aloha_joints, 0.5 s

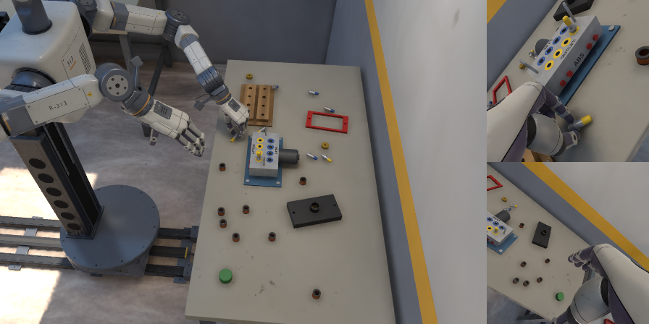R joints -8 122 26 116 102 -61 42, 488 -320 372, 0 0 -100, 100 0 0, 96, tips 15 -12 123, 21 106 124, 4 106 125, -13 107 122, -28 104 102. L joints 61 31 -78 95 40 -60 44, 593 55 17, 1 1 -100, -91 42 -1, 4, tips 15 -34 125, 16 -61 126, 6 -44 66, -10 -42 59, -22 -41 54. Torso joints 720. Base. Camera 704 -996 1144, -5 63 -77, 100 8 0
[1.070, 0.544, -1.367, 1.661, 0.698, -1.047, 0.769, 0.04, 0.015, -0.034, 0.125, 0.016, -0.061, 0.126, 0.006, -0.044, 0.066, -0.010, -0.042, 0.059, -0.022, -0.041, 0.054, -0.135, 2.135, 0.462, 2.018, 1.787, -1.057, 0.728, 1.00, 0.015, -0.012, 0.123, 0.021, 0.106, 0.124, 0.004, 0.106, 0.125, -0.013, 0.107, 0.122, -0.028, 0.104, 0.102, 0.720, 0.000, 0.000, 0.000]

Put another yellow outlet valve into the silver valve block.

[1.130, 0.406, -1.523, 1.675, 0.423, -1.310, 0.826, 0.12, 0.015, -0.028, 0.124, 0.015, -0.067, 0.125, 0.006, -0.044, 0.070, -0.010, -0.040, 0.064, -0.021, -0.039, 0.058, -0.137, 2.136, 0.462, 2.018, 1.786, -1.056, 0.729, 1.00, 0.015, -0.012, 0.123, 0.021, 0.106, 0.124, 0.004, 0.106, 0.125, -0.013, 0.107, 0.122, -0.028, 0.104, 0.102, 0.720, 0.000, 0.000, 0.000]
